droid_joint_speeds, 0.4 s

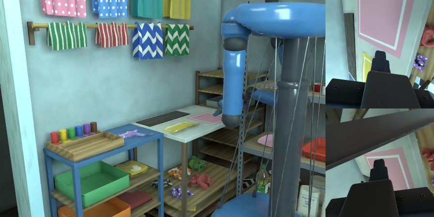R joints 0 -30 129 -15 -49 108, 419 -261 800, 75 -20 -63, -61 14 -78, 0. L joints -60 -11 115 -42 -74 -33, 397 -45 799, 77 -7 -63, -63 4 -78, 0. Torso joints 598. Base. Camera -826 1477 1323, 73 -64 -24, -66 -75 -1

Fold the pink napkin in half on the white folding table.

[-0.07, -0.14, -0.10, -0.16, 0.23, 0.23, 0.57, 0.08, -0.27, 0.05, 0.17, 0.54, -0.26, 0.57, 0.000, 0.000, 0.000, 0.000]
